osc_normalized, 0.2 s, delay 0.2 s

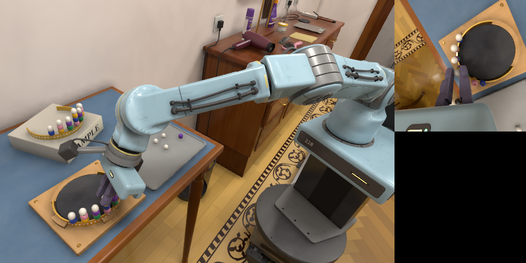R 850 -90 865, 48 2 -88, 4 -100 0, 12. Camera 905 257 1289, -49 -62 -61, -83 55 10

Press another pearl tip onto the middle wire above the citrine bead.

[-0.001, 0.003, 0.012, 0.000, 0.000, 0.000, 0.39]
